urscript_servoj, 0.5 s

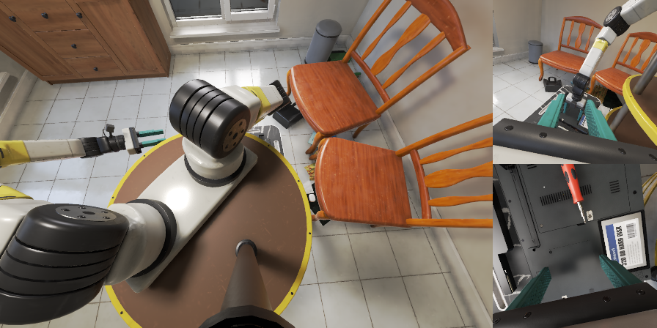R joints 87 111 29 83 45 -36 -8, 280 -384 307, 0 0 -100, -72 70 0, 92. L joints 22 83 24 94 29 50 30, 456 -98 706, -39 -85 -34, -91 42 0, 40. Camera -100 -44 1375, 23 -28 -93, -77 -64 0
servoj([1.5171, 1.9438, 0.4996, 1.4473, 0.7926, -0.6282, -0.1372]) # right
rq_move(42) # right
servoj([0.3783, 1.4428, 0.4228, 1.6371, 0.5119, 0.8778, 0.5278]) # left
rq_move(162) # left

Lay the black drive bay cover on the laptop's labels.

servoj([1.5764, 1.7905, 0.5420, 1.7208, 0.7756, -0.7489, -0.0784]) # right
